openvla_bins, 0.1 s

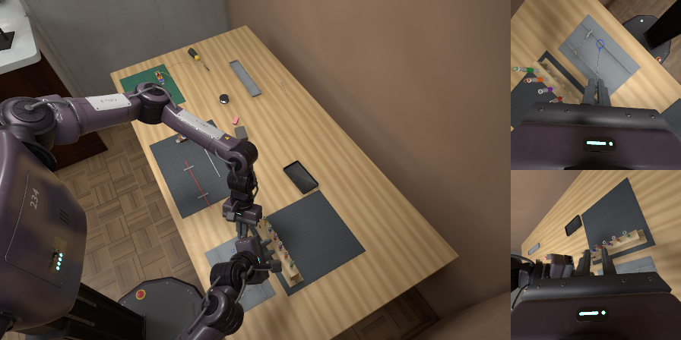R 36 214 905, 45 -11 89, 26 97 -1, 20. L -40 205 1029, -1 85 53, -92 -22 32, 5. Base. Camera 1905, -5 -55 -83

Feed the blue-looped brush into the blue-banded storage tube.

120 123 130 136 127 132 46 127 120 127 121 118 120 14 128 128 128
